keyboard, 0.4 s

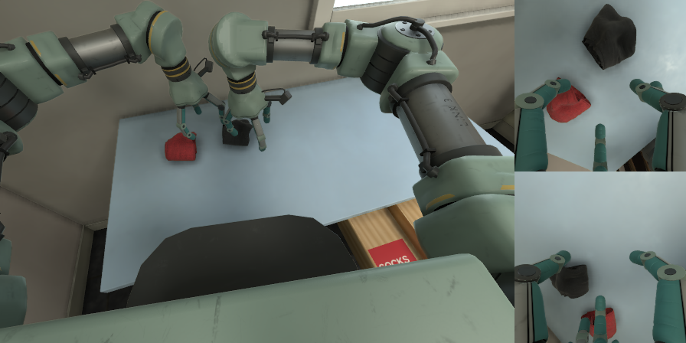R -8 413 407, 15 99 4, -62 13 -78, 97, tips 0 -57 147, 49 28 147, -49 28 146. L -153 412 449, 15 99 4, 99 -15 -4, 97, tips 0 57 147, 49 -28 147, -49 -28 147. Base. Head -8 56. Camera 1363, 0 83 55, 100 0 0

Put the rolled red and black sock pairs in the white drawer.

R> a17 w43 k1 e5 j4 z14 thumb 0 -6 0 index 6 3 0 middle -6 3 0 L> a40 w10 k2 q15 j3 z15 thumb 0 7 0 index 5 -3 0 middle -6 -3 0
